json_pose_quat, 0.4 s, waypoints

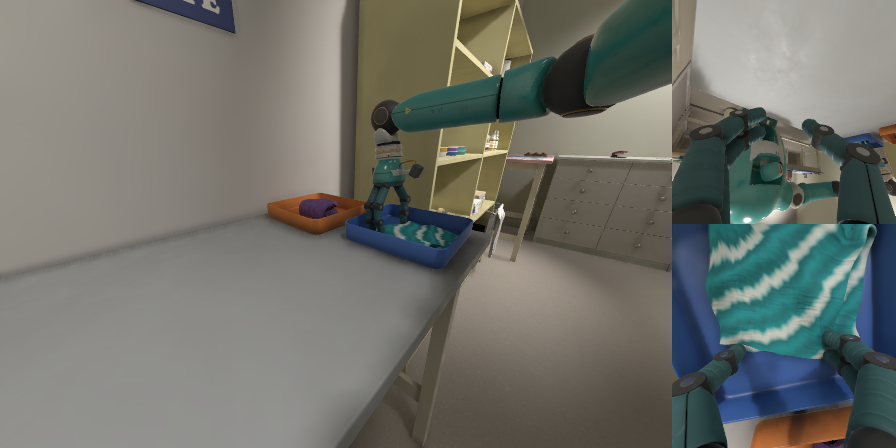R 427 -526 23, -16 4 -99, 10 99 3, 86, tips 0 -52 145, 12 50 147, -12 52 146. L 556 249 199, -48 -35 -80, 61 -80 -2, 40, tips 0 29 145, 12 -28 147, -12 -29 147. Base. Head -46 20. Camera 167 -67 204, 65 -68 -34, -72 -70 0
{"right": {"position": [0.427, -0.526, 0.023], "rotation": [0.079, -0.051, -0.995, -0.017], "gripper": 0.086, "thumb": [0.000, -0.052, 0.145], "index": [0.012, 0.050, 0.147], "middle": [-0.012, 0.052, 0.146]}, "left": {"position": [0.556, 0.249, 0.199], "rotation": [0.092, 0.898, 0.306, -0.301], "gripper": 0.040, "thumb": [0.000, 0.029, 0.145], "index": [0.012, -0.028, 0.147], "middle": [-0.012, -0.029, 0.147]}, "base": [0.000, 0.000, 0.000], "head": [-0.802, 0.348]}

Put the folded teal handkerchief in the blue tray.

{"right": {"position": [0.427, -0.526, 0.029], "gripper": 0.085, "middle": [-0.012, 0.050, 0.147]}, "left": {"position": [0.557, 0.248, 0.199], "middle": [-0.012, -0.028, 0.147]}}
